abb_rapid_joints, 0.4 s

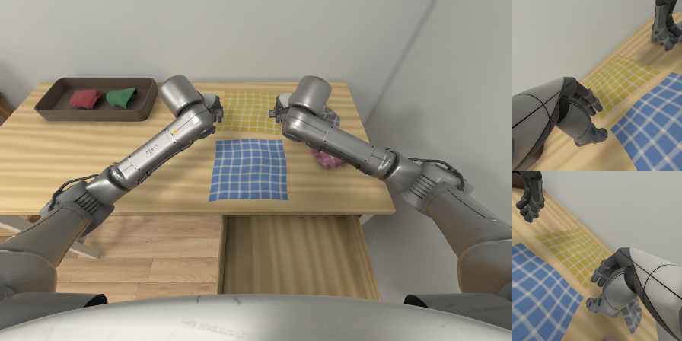R joints 43 33 -50 111 22 -82 56, 660 -87 944, 6 1 -100, 98 18 6, 32, tips 15 27 134, 25 74 135, 7 75 135, -11 76 131. L joints 35 31 -39 111 20 -84 46, 662 138 942, 6 -1 -100, -98 17 -6, 34, tips 14 -26 135, 25 -75 136, 6 -76 135, -12 -76 131. Torso joints 774. Base. Head 0 56. Camera 127 0 1460, 56 0 -83, 0 -100 0
T_ROB_R: MoveAbsJ [42.7,32.8,-50.3,110.5,21.8,-82.3,56.4], vmax, fine, tool0;
T_ROB_R: g_MoveTo 31.6;
T_ROB_R: Set_thumb [14.7,26.8,133.9];
T_ROB_R: Set_index [25.0,74.5,135.1];
T_ROB_R: Set_middle [6.7,74.8,135.1];
T_ROB_R: Set_ring [-11.1,75.5,131.0];
T_ROB_L: MoveAbsJ [35.4,31.3,-39.3,111.3,20.3,-83.8,45.8], vmax, fine, tool0;
T_ROB_L: g_MoveTo 33.8;
T_ROB_L: Set_thumb [14.4,-25.6,134.5];
T_ROB_L: Set_index [25.1,-75.4,135.6];
T_ROB_L: Set_middle [6.4,-75.8,135.3];
T_ROB_L: Set_ring [-11.6,-76.2,131.3];
Set_torso [773.9];
Set_base [0.0,0.0,0.0];
Set_head [0.1,55.9];

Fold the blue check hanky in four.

T_ROB_R: MoveAbsJ [41.4,30.8,-51.4,105.9,19.4,-80.2,57.6], vmax, fine, tool0;
T_ROB_R: g_MoveTo 30.3;
T_ROB_R: Set_thumb [14.9,27.1,133.8];
T_ROB_R: Set_index [25.0,73.5,135.2];
T_ROB_R: Set_middle [6.7,73.8,135.1];
T_ROB_R: Set_ring [-11.1,74.7,131.0];
T_ROB_L: MoveAbsJ [34.1,29.6,-40.5,107.4,17.9,-81.4,46.7], vmax, fine, tool0;
T_ROB_L: g_MoveTo 30.4;
T_ROB_L: Set_thumb [14.4,-27.6,134.5];
T_ROB_L: Set_index [25.1,-74.4,135.6];
T_ROB_L: Set_middle [6.4,-73.8,135.3];
T_ROB_L: Set_ring [-11.6,-74.5,131.3];
Set_base [0.0,-0.1,0.0];
